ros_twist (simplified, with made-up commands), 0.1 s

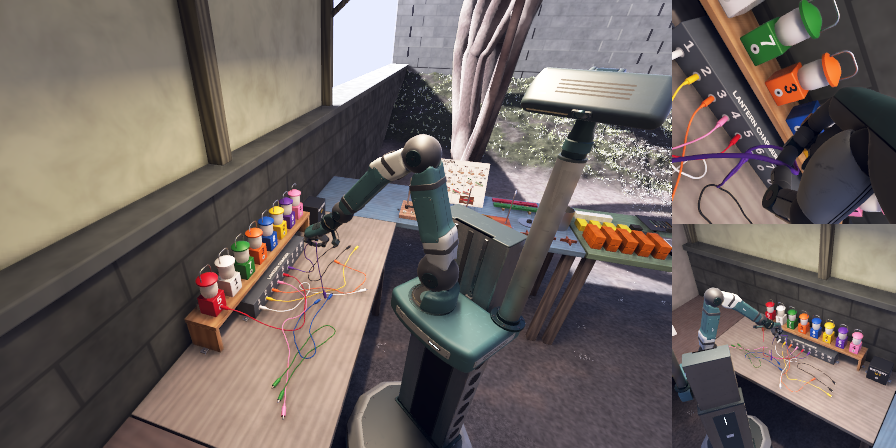R 200 -460 1041, -26 -23 -94, 67 -74 0, 0, tips 17 38 106, 19 52 107, 6 44 66. Base. Camera 709 447 1752, -47 -72 -51, -84 54 2

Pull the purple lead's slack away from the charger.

twist: {linear: {x: -0.002, y: 0.000, z: 0.009}, angular: {x: 0.00, y: 0.00, z: 0.00}}
gripper: {position: 0.000}
thumb: {thumb_x: 0.000, thumb_y: 0.000, thumb_z: 0.000}
index: {index_x: 0.000, index_y: 0.000, index_z: 0.000}
middle: {middle_x: 0.000, middle_y: 0.000, middle_z: 0.000}
cmd_vel: {linear: {x: 0.000, y: 0.000}, angular: {z: 0.00}}
